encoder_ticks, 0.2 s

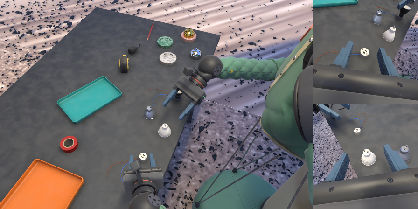R joints -1 29 -42 134 -137 54 -24, 436 75 100, 25 84 -49, 96 -27 2, 74. L joints -38 34 13 134 -97 47 -57, 430 297 87, 56 -71 -42, -79 -61 -3, 52. Torso joints 767. Camera 195 592 816, 33 -55 -77, -85 -52 0
2042,2373,1571,3569,486,2663,1779,74,1614,2429,2194,3571,941,2584,1396,52,767

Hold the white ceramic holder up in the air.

2046,2364,1557,3542,487,2665,1771,74,1631,2435,2170,3546,958,2593,1375,52,767
